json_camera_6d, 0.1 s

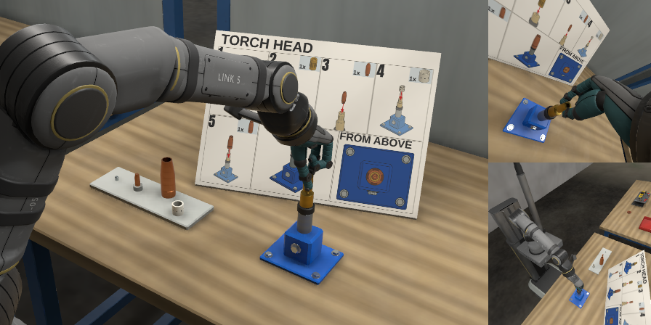R 99 26 953, -1 86 51, 76 -33 57, 0, tips 5 31 105, 21 46 106, 6 37 60. Base. Camera 660, 2 -86 -51
{"arm": {"position": [0.099, 0.026, 0.953], "rotation": [-0.653, -0.393, 0.648, 0.757, -0.325, 0.566], "gripper": 0.000, "thumb": [0.005, 0.031, 0.105], "index": [0.021, 0.046, 0.106], "middle": [0.006, 0.037, 0.060]}, "base": [0.000, 0.000, 0.000]}

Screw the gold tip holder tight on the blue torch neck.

{"arm": {"position": [0.098, 0.025, 0.953], "rotation": [-0.653, -0.393, 0.648, 0.758, -0.325, 0.566], "gripper": 0.000, "thumb": [0.013, 0.036, 0.104], "index": [0.017, 0.041, 0.104], "middle": [0.006, 0.037, 0.061]}, "base": [0.000, 0.000, 0.000]}
